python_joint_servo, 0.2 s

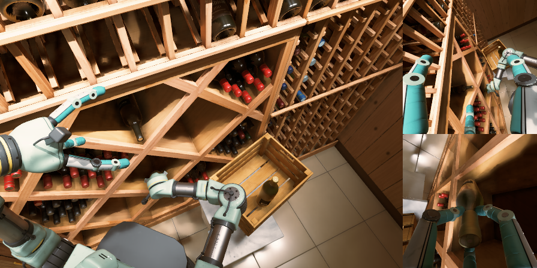R joints 87 7 -102 109 77 -77 88, 459 124 453, 35 34 -87, 62 62 49, 22, tips 0 -19 144, 16 10 145, -17 9 145. L joints 170 19 -84 67 161 -121 164, 294 50 1169, 76 -32 -57, -47 -87 -14, 142, tips 0 82 147, 71 -41 147, -71 -41 147. Torso joints 209. Camera 109 -243 1613, 48 20 -85, 36 -93 -1
right.servo_j([1.515, 0.118, -1.784, 1.895, 1.347, -1.344, 1.541])
right.gripper.move(0.022)
right.move_thumb(0.000, -0.019, 0.144)
right.move_index(0.016, 0.010, 0.145)
right.move_middle(-0.017, 0.009, 0.145)
left.servo_j([2.968, 0.332, -1.463, 1.163, 2.817, -2.110, 2.863])
left.gripper.move(0.142)
left.move_thumb(0.000, 0.082, 0.147)
left.move_index(0.071, -0.041, 0.147)
left.move_middle(-0.071, -0.041, 0.147)
torso.move(0.209)

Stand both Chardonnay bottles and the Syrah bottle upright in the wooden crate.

right.servo_j([1.631, 0.078, -1.769, 1.827, 1.637, -1.379, 1.451])
right.gripper.move(0.007)
right.move_thumb(0.000, 0.000, 0.134)
right.move_index(-0.008, -0.005, 0.128)
right.move_middle(0.009, -0.004, 0.127)
left.servo_j([2.969, 0.332, -1.462, 1.164, 2.818, -2.110, 2.864])
